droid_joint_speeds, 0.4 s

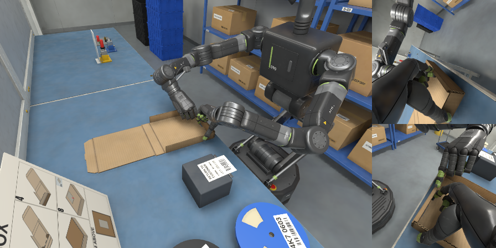R joints 88 12 -71 45 -68 91 123, 561 -35 815, -33 -2 -94, -10 100 2, 64, tips 20 -9 123, 17 97 126, 6 43 74, -10 40 66, -21 39 59. L joints 65 25 -38 79 96 -84 -85, 568 71 840, 28 -35 -89, 44 87 -21, 73, tips 18 14 122, 18 -104 125, 6 -43 74, -10 -40 66, -22 -39 59. Torso joints 179. Base. Camera 949 631 1386, -37 -69 -62, -89 46 2

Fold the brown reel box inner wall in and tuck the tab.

[0.01, -0.02, 0.00, -0.04, 0.00, 0.01, -0.02, 0.34, 0.003, 0.000, -0.001, -0.004, -0.002, -0.001, 0.000, 0.000, 0.000, 0.000, 0.000, 0.000, 0.000, 0.000, 0.000, 0.01, 0.00, 0.00, 0.00, 0.00, -0.01, 0.01, 0.42, -0.002, 0.000, 0.000, -0.001, 0.003, 0.000, 0.000, 0.000, 0.000, 0.000, 0.000, 0.000, 0.000, 0.000, 0.000, 0.001, 0.000, 0.000, 0.000]
